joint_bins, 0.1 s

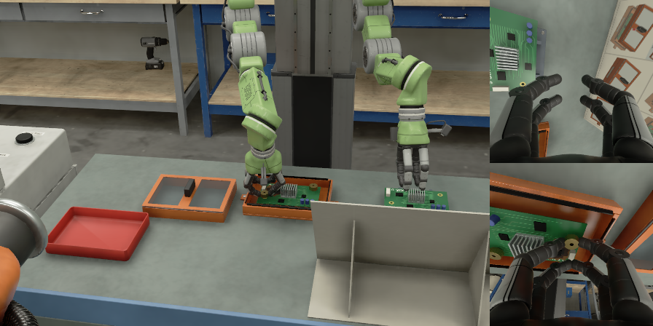R joints -17 13 57 14 49 -129 141, 482 -65 45, -34 -7 -94, 22 -98 0, 15, tips 19 -15 146, 18 16 146, -18 5 142, -18 -5 142. L joints 13 -20 72 57 34 -106 -150, 556 308 136, 35 8 -93, 92 16 36, 28, tips 18 22 147, 18 -22 147, -18 -22 147, -18 22 147. Torso joints 807. Base. Camera 1821 212 917, -84 -20 -50, -21 98 -5

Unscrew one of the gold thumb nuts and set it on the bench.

123 125 125 138 118 125 94 0 128 128 128 128 129 129 128 129 129 128 127 129 128 128 128 128 128 128 128 57 128 128 128 128 128 128 128 128 128 128 128 128 128 128 128 128
